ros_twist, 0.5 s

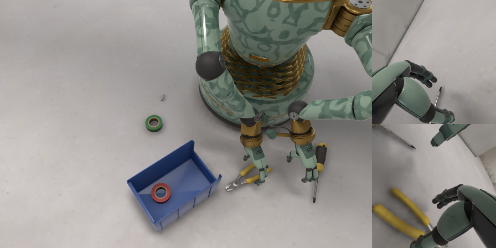R 349 77 49, 8 -9 -99, 72 69 0, 73, tips 13 -3 105, 18 82 105, 3 82 106. L 339 195 119, 1 -1 -100, -65 -76 0, 57, tips 13 -4 104, 18 -74 105, 3 -73 105. Camera 764 -18 944, -49 -15 -86, -32 95 1

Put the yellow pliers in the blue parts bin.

right_twist: {linear: {x: -0.002, y: 0.002, z: -0.036}, angular: {x: 0.00, y: 0.00, z: 0.00}}
right_gripper: {position: 0.064}
right_thumb: {thumb_x: 0.001, thumb_y: 0.008, thumb_z: 0.000}
right_index: {index_x: 0.000, index_y: -0.010, index_z: 0.000}
right_middle: {middle_x: 0.000, middle_y: -0.010, middle_z: 0.000}
left_twist: {linear: {x: 0.000, y: 0.000, z: 0.000}, angular: {x: 0.00, y: 0.00, z: 0.00}}
left_gripper: {position: 0.056}
left_thumb: {thumb_x: 0.000, thumb_y: 0.000, thumb_z: 0.000}
left_index: {index_x: 0.000, index_y: 0.000, index_z: 0.000}
left_middle: {middle_x: 0.000, middle_y: 0.000, middle_z: 0.000}
